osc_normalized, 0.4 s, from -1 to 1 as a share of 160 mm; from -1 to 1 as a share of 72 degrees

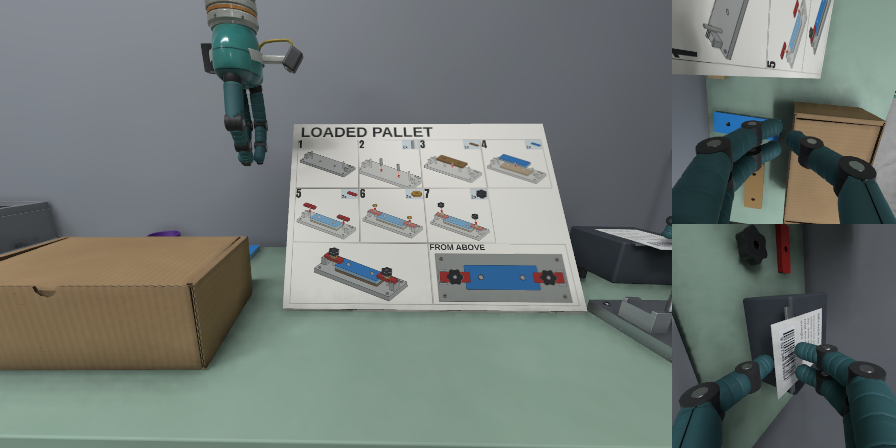R 573 -530 944, 82 -5 -58, 57 -5 82, 19, tips 0 -18 145, 12 18 147, -12 18 147. L 586 125 1076, 8 -1 -100, -100 -3 -8, 3, tips 0 10 146, 12 -10 147, -12 -10 147. Base. Head 0 14. Camera 201 0 1070, 97 0 -25, 0 -100 0

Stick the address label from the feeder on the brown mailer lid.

[0.000, 0.000, 0.000, 0.000, 0.000, 0.000, 0.92, 0.000, 0.042, 0.000, 0.000, -0.038, 0.000, 0.000, -0.038, 0.000, 0.000, 0.000, 0.000, 0.000, 0.000, 0.000, 0.96, 0.000, 0.000, 0.000, 0.000, 0.000, 0.000, 0.000, 0.000, 0.000, 0.000, 0.000, 0.000, 0.000, 0.000]
